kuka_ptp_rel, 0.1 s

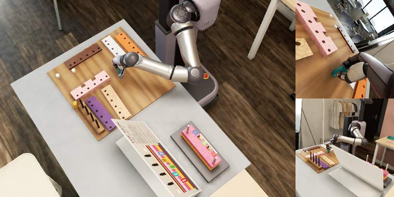R joints 72 15 -79 130 92 -63 26, 4 -480 52, 1 0 -100, -98 -21 -1, 12, tips 13 27 104, 17 51 106, 3 52 105, -10 45 102. Torso joints 741. Base. Camera 865 -874 1576, -37 24 -90, 58 81 -2

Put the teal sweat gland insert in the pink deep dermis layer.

PTP_REL {A1 1.28, A2 0.20, A3 -3.23, A4 0.49, A5 -2.56, A6 -1.37, A7 -0.63}
GRIP(0.0)
